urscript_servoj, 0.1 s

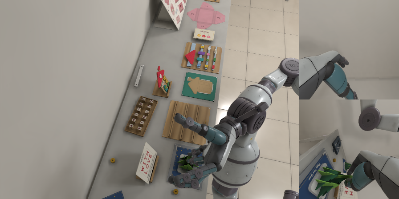R joints 124 41 -92 113 55 -22 -16, 777 87 114, 71 29 -64, -16 95 25, 3, tips 21 41 154, 24 75 155, 9 54 92. L joints 121 13 -24 93 -54 -101 136, 785 331 736, 80 46 39, 36 -89 30, 119, tips 21 14 152, 30 -130 154, 6 -130 154. Torso joints 280. Base. Camera 734 575 1314, 26 -49 -83, -90 -44 -2
servoj([2.1664, 0.7144, -1.6138, 1.9704, 0.9559, -0.3804, -0.2783]) # right
rq_move(248) # right
set_thumb([0.021, 0.041, 0.154]) # right
set_index([0.024, 0.075, 0.155]) # right
set_middle([0.009, 0.054, 0.092]) # right
servoj([2.1051, 0.2200, -0.4262, 1.6251, -0.9338, -1.7683, 2.3705]) # left
rq_move(0) # left
set_thumb([0.021, 0.014, 0.152]) # left
set_index([0.030, -0.130, 0.154]) # left
set_middle([0.006, -0.130, 0.154]) # left
set_torso([0.280])
set_base([0.000, 0.000, 0.0000])

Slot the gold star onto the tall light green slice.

servoj([2.1700, 0.7233, -1.6054, 1.9898, 0.9537, -0.3936, -0.2692]) # right
set_middle([0.009, 0.054, 0.093]) # right
set_thumb([0.021, 0.013, 0.152]) # left
